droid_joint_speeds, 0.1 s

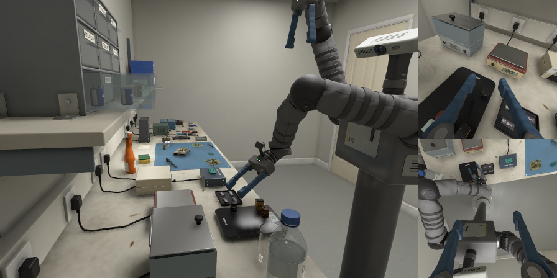R joints 163 17 -113 71 -92 157 157, 327 -94 628, 0 0 -100, 18 -98 0, 124. L joints 108 -8 -129 104 -156 114 110, 553 26 105, 74 43 -51, 50 -86 0, 56. Camera 677 821 485, -3 -97 -24, -100 2 2

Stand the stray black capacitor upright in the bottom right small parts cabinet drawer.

[0.00, 0.00, 0.00, 0.00, 0.00, 0.00, 0.00, 0.00, 0.00, 0.00, 0.00, 0.00, 0.00, 0.00, 0.00, 0.55]
